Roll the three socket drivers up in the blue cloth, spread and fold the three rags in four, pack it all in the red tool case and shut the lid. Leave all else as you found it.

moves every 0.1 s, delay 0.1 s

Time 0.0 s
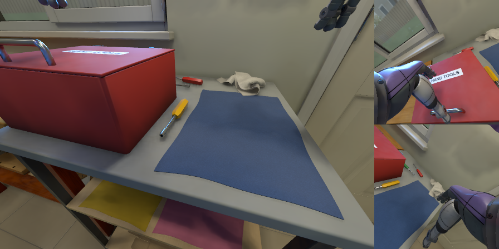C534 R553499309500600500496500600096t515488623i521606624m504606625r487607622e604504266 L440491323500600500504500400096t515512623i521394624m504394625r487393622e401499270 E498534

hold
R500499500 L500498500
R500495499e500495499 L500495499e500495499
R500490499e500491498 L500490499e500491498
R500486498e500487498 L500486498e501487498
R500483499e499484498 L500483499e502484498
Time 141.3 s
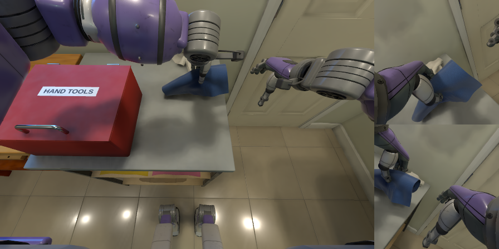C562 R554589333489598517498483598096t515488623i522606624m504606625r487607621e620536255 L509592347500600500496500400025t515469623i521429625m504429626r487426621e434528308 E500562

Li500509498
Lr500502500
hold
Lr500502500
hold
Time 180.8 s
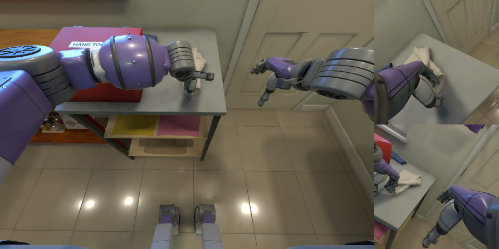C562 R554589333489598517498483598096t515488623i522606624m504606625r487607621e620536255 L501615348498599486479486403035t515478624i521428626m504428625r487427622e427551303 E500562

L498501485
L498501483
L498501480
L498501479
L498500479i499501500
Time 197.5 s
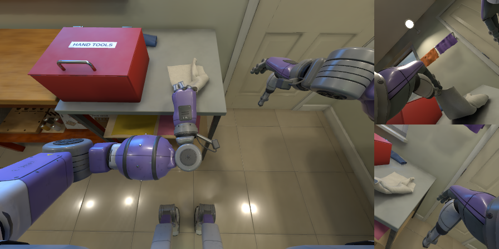C562 R554589333489598517498483598096t515488623i522606624m504606625r487607621e620536255 L496591332491543590505590457000t514457624i522448626m502452625r487453622e426589274 E500562

L497473508496500500500
L496470509496500500500
L496468510496500499500e498488514
L496466510496500499500e499486516
L496464510496500500500e500486516
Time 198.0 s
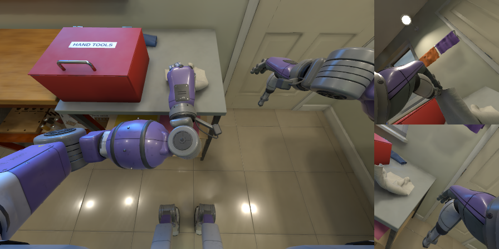C562 R554589333489598517498483598096t515488623i522606624m504606625r487607621e620536255 L494577336491549587505587451000t514457624i522448626m502452625r487453622e424585280 E500562

L495464511496500500500e501486515
L495465511496500500500e502485515
L496467510496500499500e503485515
L496467510496500499500
L495468511496500500500
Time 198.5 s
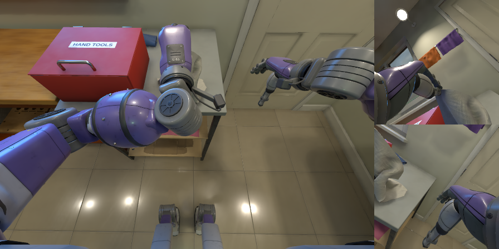C562 R554589333489598517498482598096t515488623i522606624m504606625r487607621e620536255 L492559341492555583506583445000t514457624i522448626m502452625r487453622e425577288 E500562

L495467511496500500500
L495466512496500499500e506480516
L495465512496500499500e506478517
L495464512496500500500e506477516
L495463513496500500500e507476515
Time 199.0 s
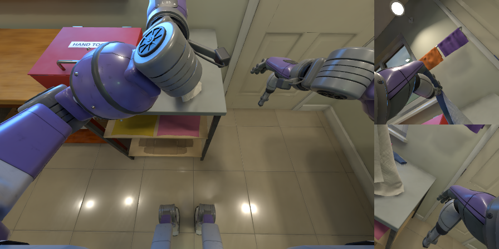C562 R554589333489598517498483598096t515488623i522606624m504606625r487607621e620536255 L489542347492562578507579439000t514457624i522448626m502452625r487453622e428568296 E500562

L495463513496500499500
L495466513496500499500
L495467512497500500500
L495470511497500500500
L496473510497500500500
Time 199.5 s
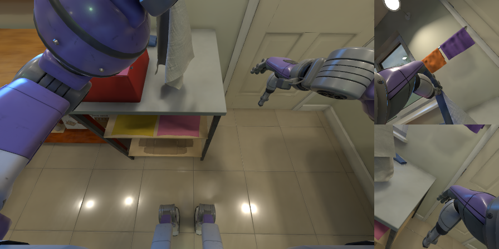C562 R554589333489598517498483598096t515488623i522606624m504606625r487607621e620536255 L487524354493567574507574433000t514457624i522448626m502452625r487453622e432556303 E500562

L496475509498500500500e504479507
L497480507498500500500e502482505
L497485506
L499492503
hold
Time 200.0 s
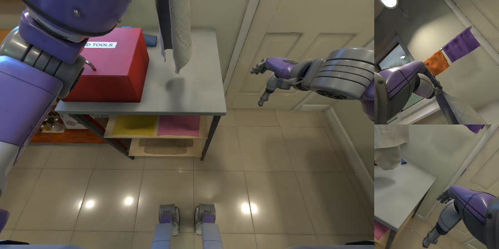C562 R554589333489598517498482598096t515488623i522606624m504606625r487607621e620536255 L485513358493571570507571430000t514457624i522448626m502452625r487453622e434547306 E500562

hold
hold
L500500500
hold
hold
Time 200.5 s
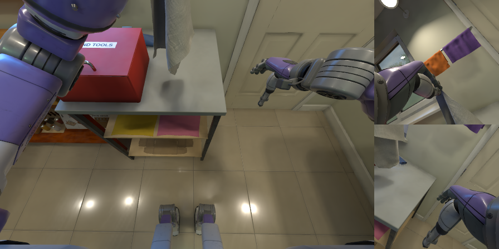C562 R554589333489598517498483598096t515488623i522606624m504606625r487607621e620537255 L485512358493570571507571430000t514457624i522448626m502452625r487453622e434546306 E500562

hold
hold
hold
hold
hold
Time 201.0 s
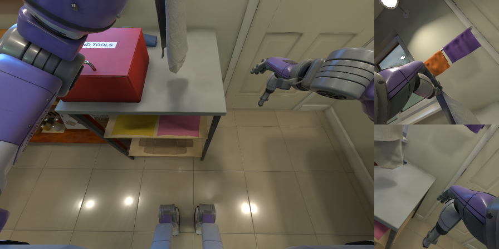C562 R554589333489598517498483598096t515488623i522606624m504606625r487607621e620537255 L485512358493570571507571430000t514457624i522448626m502452625r487453622e434547306 E500562

hold
E500488
E500463
E500436
E500422
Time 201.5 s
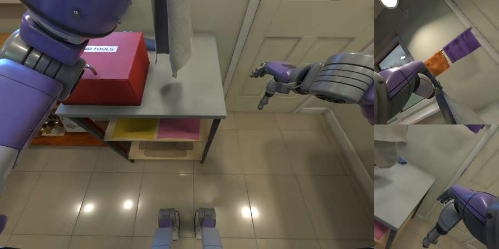C560 R554590333489598517498483598096t515488623i522606624m504606625r487607621e620537254 L485513358493570571507571430000t514457624i522448626m502452625r487453622e434547305 E500560

E500432
hold
hold
hold
hold
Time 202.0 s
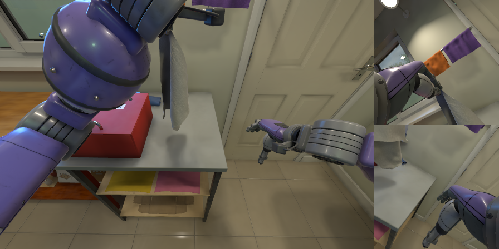C543 R554595329489598517499483598096t515488623i522606624m504606625r487607621e620542251 L485518354493570571507571430000t514457624i522448626m502452625r487453622e434552302 E500542

hold
hold
hold
hold
hold
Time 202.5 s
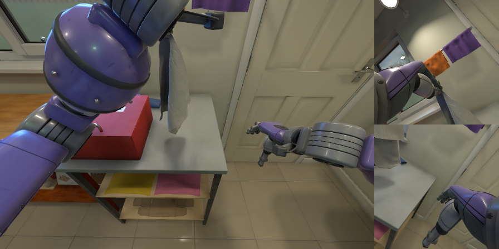C542 R554595329489598517499483598096t515488623i522606624m504606625r487607621e620542251 L485518354493570571507571430000t514457624i522448626m502452625r487453622e434552302 E500542

hold
hold
hold
hold
hold
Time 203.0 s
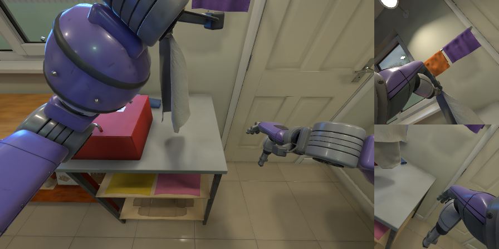C542 R554595329489598517499483598096t515488623i522606624m504606625r487607621e620542251 L485518354493570571507571430000t514457624i522448626m502452625r487453622e434552302 E500542

hold
hold
hold
hold
hold
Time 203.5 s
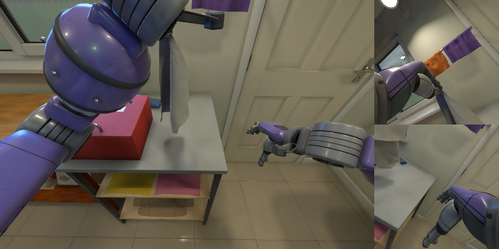C542 R554595329489598517499483598096t515488623i522606624m504606625r487607621e620542251 L485518354493570571507571430000t514457624i522448626m502452625r487453622e434552302 E500542

hold
hold
hold
hold
hold
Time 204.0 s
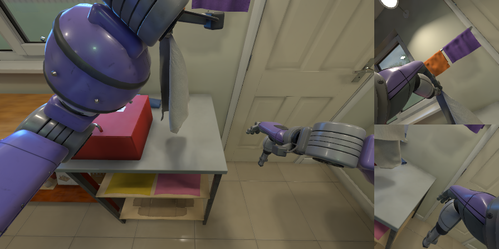C542 R554595329489598517499483598096t515488623i522606624m504606625r487607621e620542251 L485518354493570571507571430000t514457624i522448626m502452625r487453622e434552302 E500542

hold
hold
hold
hold
hold
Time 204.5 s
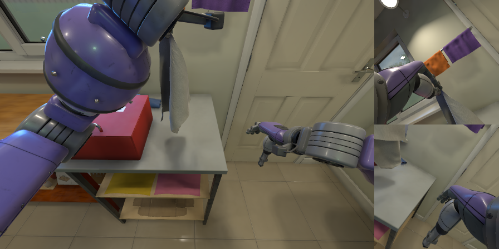C542 R554595329489598517499483598096t515488623i522606624m504606625r487607621e620542251 L485518354493570571507571430000t514457624i522448626m502452625r487453622e434552302 E500542

hold
hold
hold
hold
hold
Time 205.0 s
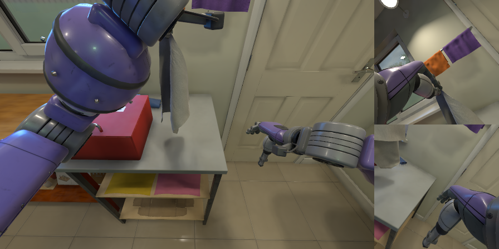C542 R554595329489598517499483598096t515488623i522606624m504606625r487607621e620542251 L485518354493570571507571430000t514457624i522448626m502452625r487453622e434552302 E500542

hold
hold
hold
hold
hold
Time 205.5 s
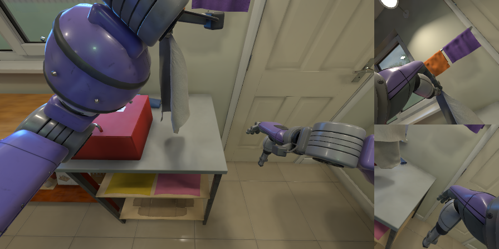C542 R554595329489598517499483598096t515488623i522606624m504606625r487607621e620542251 L485518354493570571507571430000t514457624i522448626m502452625r487453622e434552302 E500542

hold
hold
hold
hold
hold
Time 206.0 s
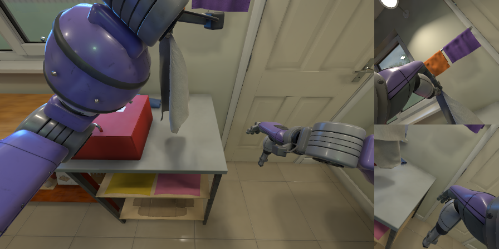C542 R554595329489598517499483598096t515488623i521606624m504606625r487607621e620542251 L485518354493570571507571430000t514457624i522448626m502452625r487453622e434552302 E500542

hold
hold
hold
hold
hold
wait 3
